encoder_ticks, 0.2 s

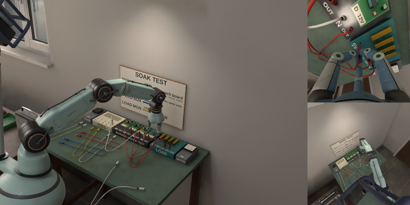R joints 22 52 53 3 67 37, 598 -251 106, 0 -1 -100, 49 -87 0, 1, tips 0 -6 145, 7 5 147, -8 5 146. Torso joints 262. Base. Camera -759 -1156 1131, 74 50 -45, 58 -82 3
2299,2642,2653,2083,2807,2473,1,0,-6,145,7,5,147,-8,5,146,262,0,0,2048

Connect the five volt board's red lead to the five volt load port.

2294,2652,2639,2082,2810,2479,0,0,-4,144,-6,-4,138,5,-3,138,262,0,0,2048
